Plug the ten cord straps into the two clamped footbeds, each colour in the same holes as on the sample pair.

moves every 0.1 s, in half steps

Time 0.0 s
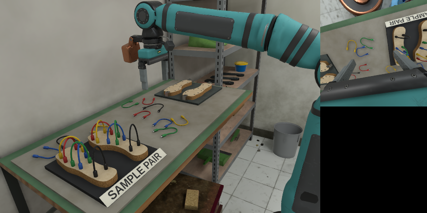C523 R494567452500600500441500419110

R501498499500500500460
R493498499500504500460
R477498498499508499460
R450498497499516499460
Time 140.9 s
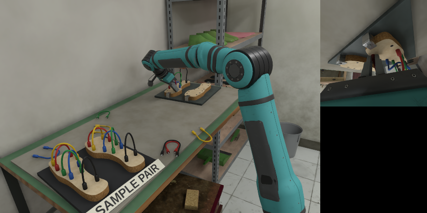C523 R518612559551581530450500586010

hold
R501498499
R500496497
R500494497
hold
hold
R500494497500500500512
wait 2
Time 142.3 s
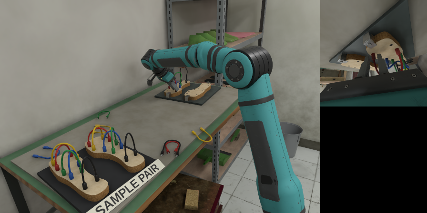C523 R517610558551581529450500586022

R471460450497494506500
R471468423495488511500
R474480397489482517500
R477490376486478520500
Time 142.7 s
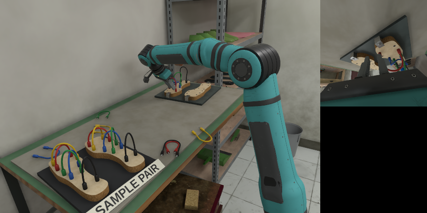C523 R512604547544584530445500583022

R479498363482476522500
R478502358481476523500
R480504356478474523500
R481504355478474523500
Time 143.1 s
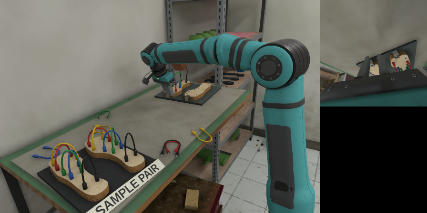C523 R508605523528592526433500574022

R481504355478474520500
R480502353478474520500
R480502353476474519500
R483502353474474519500
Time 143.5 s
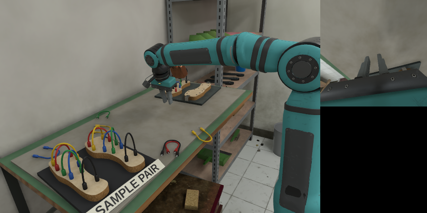C523 R504606498513598517422500562022

R483502353472474518500
R484502352472474518500
R484500352473474516500
R484500352472474515500
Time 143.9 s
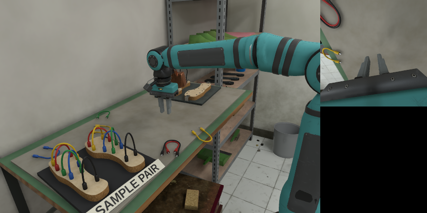C523 R501606472502600503413500549022

R484500352472474512500
R484500352471474511500
R485500350471474511500
R487500352471474511500
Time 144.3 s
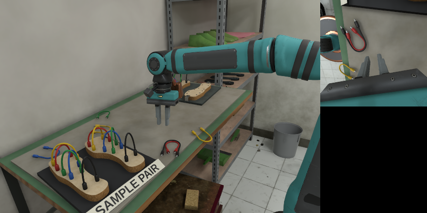C523 R498607446495599487406500535022

R488502359471476511500
R489504373473478508500
R491510397478482506500
R494514428483488503500
